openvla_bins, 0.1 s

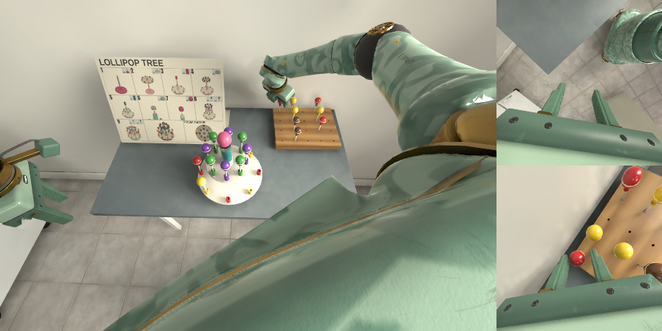R 131 -260 788, 26 13 96, 72 64 -28, 38. L -396 89 417, 0 50 86, 57 71 -42, 48. Base. Head -33 60. Camera 638, 0 -51 -86

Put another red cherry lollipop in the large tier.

128 128 128 128 128 128 89 128 128 128 128 128 128 111 128 128 128 128 128
